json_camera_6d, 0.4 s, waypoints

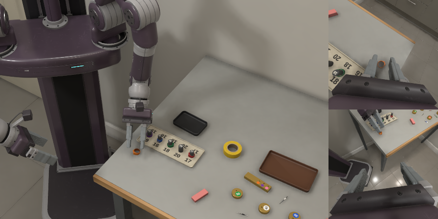R -357 125 1489, 65 37 66, 47 48 -74, 94. L -95 117 1639, -7 100 6, -99 -7 8, 34. Camera 1283, 0 -71 -71
{"right": {"position": [-0.357, 0.125, 1.489], "rotation": [0.592, -0.794, -0.138, 0.471, 0.480, -0.740], "gripper": 0.094}, "left": {"position": [-0.095, 0.117, 1.639], "rotation": [-0.085, 0.051, -0.995, -0.994, -0.075, 0.081], "gripper": 0.034}}

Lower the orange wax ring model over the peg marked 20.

{"right": {"position": [-0.357, 0.125, 1.489], "rotation": [0.591, -0.795, -0.138, 0.471, 0.479, -0.741], "gripper": 0.094}, "left": {"position": [-0.095, 0.131, 1.650], "rotation": [-0.085, 0.051, -0.995, -0.994, -0.074, 0.081], "gripper": 0.034}}
